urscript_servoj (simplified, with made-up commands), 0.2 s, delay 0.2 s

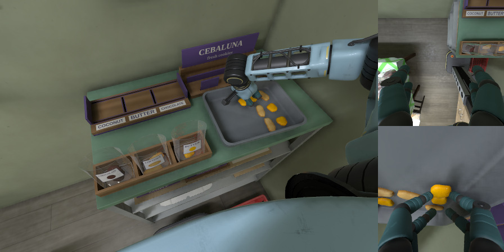R joints 97 59 -122 104 59 -81 38, 481 -401 897, 15 -51 -85, 96 27 0, 28, tips 18 -22 131, 19 23 131, -19 16 130, -19 -17 130. L joints 154 75 -115 117 122 -115 136, 330 319 1221, 0 0 -100, 0 -100 0, 112, tips 19 66 131, 19 -66 131, -19 -66 131, -19 66 131. Torso joints 730. Base. Head -20 57. Camera 119 -24 1416, 50 -18 -84, -34 -94 0
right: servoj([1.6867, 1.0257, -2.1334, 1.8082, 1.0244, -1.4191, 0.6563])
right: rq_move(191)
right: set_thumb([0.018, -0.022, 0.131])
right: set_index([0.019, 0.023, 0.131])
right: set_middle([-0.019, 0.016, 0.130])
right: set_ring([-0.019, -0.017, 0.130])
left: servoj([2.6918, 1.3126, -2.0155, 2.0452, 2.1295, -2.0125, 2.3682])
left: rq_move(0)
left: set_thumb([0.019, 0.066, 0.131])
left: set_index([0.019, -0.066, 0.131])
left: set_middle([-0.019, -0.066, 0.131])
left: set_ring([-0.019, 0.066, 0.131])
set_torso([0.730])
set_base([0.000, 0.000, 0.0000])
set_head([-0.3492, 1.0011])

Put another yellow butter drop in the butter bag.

right: servoj([1.7086, 1.0398, -2.1199, 1.8259, 1.0364, -1.4457, 0.6413])
right: rq_move(224)
right: set_thumb([0.018, -0.019, 0.131])
right: set_index([0.019, 0.018, 0.130])
